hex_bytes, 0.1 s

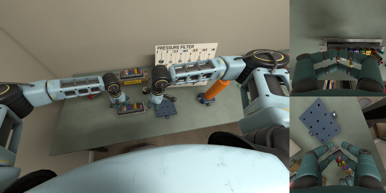R 58 487 248, 0 100 0, -41 0 -91, 17, tips 19 -17 131, 19 16 131, -19 17 131, -19 -17 131. L -150 556 279, 0 100 0, 98 0 17, 0, tips 19 6 109, 19 -7 109, -19 -7 108, -19 7 108. Base. Head -11 58. Camera 624, 0 85 52, 100 0 0

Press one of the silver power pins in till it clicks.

800800800800800800D9A800800800800800800800800800800800800801801827800800800FEA800800800800800800800800800800800800800800800800800
